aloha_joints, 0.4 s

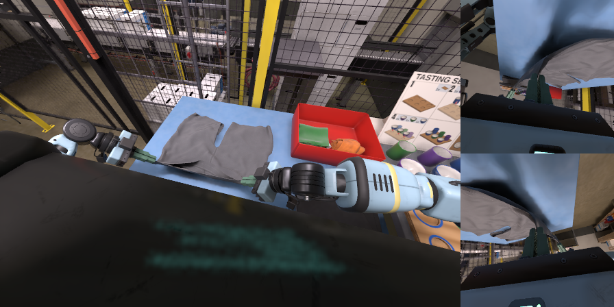R joints 82 35 -101 125 -133 40 26, 332 23 141, 16 68 -72, -97 23 0, 3. L joints -8 56 17 109 100 -79 110, 334 381 140, 19 -68 -71, 97 26 1, 3. Torso joints 505. Base. Head 14 54. Camera 100 18 620, 56 14 -81, 25 -97 0
[-0.140, 0.986, 0.299, 1.907, 1.749, -1.373, 1.915, 0.02, 1.424, 0.618, -1.762, 2.176, -2.327, 0.691, 0.446, 0.03, 0.505, 0.000, 0.000, 0.000, 0.251, 0.951]

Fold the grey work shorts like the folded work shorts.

[-0.252, 0.929, 0.290, 1.901, 1.670, -1.342, 1.803, 0.05, 1.299, 0.595, -1.807, 2.153, -2.466, 0.698, 0.443, 0.05, 0.505, 0.000, 0.000, 0.000, 0.251, 0.951]
